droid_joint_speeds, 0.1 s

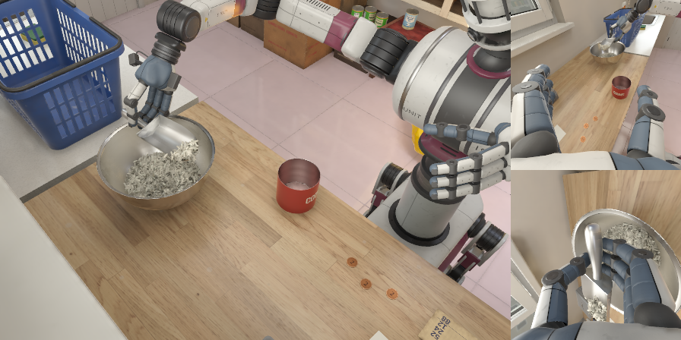R joints 146 75 59 90 96 58 6, 671 -502 170, 68 9 -73, -72 -11 -68, 9, tips 0 -14 144, 23 14 146, 0 12 147, -23 12 146. L joints 145 65 88 142 86 34 -56, 447 52 319, 53 -79 -29, -85 -50 -19, 126, tips 0 76 145, 23 -74 147, 0 -74 147, -23 -74 147. Torso joints 143. Camera 981 172 800, -47 -46 -75, -71 70 1

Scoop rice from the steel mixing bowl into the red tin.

[-0.03, -0.02, 0.07, 0.14, 0.35, 0.03, -0.51, 1.00, 0.000, 0.000, 0.000, 0.000, 0.000, 0.000, 0.000, 0.000, 0.000, 0.000, 0.000, 0.000, 0.04, 0.17, -0.02, 0.00, 0.08, 0.09, -0.10, 0.00, 0.000, 0.000, 0.000, 0.000, 0.000, 0.000, 0.000, 0.000, 0.000, 0.000, 0.000, 0.000, 0.000]
